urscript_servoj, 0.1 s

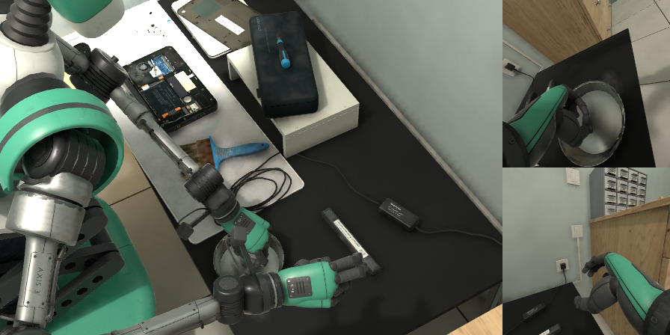R joints -28 41 32 123 124 13 -29, 515 -442 258, 77 27 -58, 59 -66 47, 50, tips 15 15 124, 24 79 125, 6 79 125, -10 41 66, -22 39 59. L joints 61 -4 -83 72 15 -46 23, 430 -233 22, 0 0 -100, -51 86 0, 0, tips 17 -40 106, 20 -51 108, 6 -44 68, -10 -41 61, -21 -40 55. Torso joints 7. Camera 126 -988 1412, 24 56 -79, 88 -47 -6
servoj([-0.4902, 0.7208, 0.5515, 2.1511, 2.1676, 0.2184, -0.5114]) # right
rq_move(123) # right
set_thumb([0.015, 0.015, 0.124]) # right
set_index([0.024, 0.079, 0.125]) # right
set_middle([0.006, 0.079, 0.125]) # right
set_ring([-0.010, 0.041, 0.066]) # right
set_little([-0.022, 0.039, 0.059]) # right
servoj([1.0575, -0.0645, -1.4413, 1.2540, 0.2705, -0.7998, 0.4096]) # left
rq_move(255) # left
set_thumb([0.017, -0.040, 0.106]) # left
set_index([0.020, -0.051, 0.108]) # left
set_middle([0.006, -0.044, 0.068]) # left
set_ring([-0.010, -0.041, 0.061]) # left
set_little([-0.021, -0.040, 0.055]) # left
set_torso([0.007])

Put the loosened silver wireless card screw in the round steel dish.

servoj([-0.4881, 0.7198, 0.5488, 2.1489, 2.1655, 0.2173, -0.5114]) # right
set_thumb([0.015, 0.015, 0.125]) # right
set_little([-0.021, 0.039, 0.059]) # right
servoj([1.0812, -0.0664, -1.4756, 1.2362, 0.2831, -0.7804, 0.4408]) # left
set_thumb([0.019, -0.044, 0.104]) # left
set_index([0.020, -0.048, 0.106]) # left
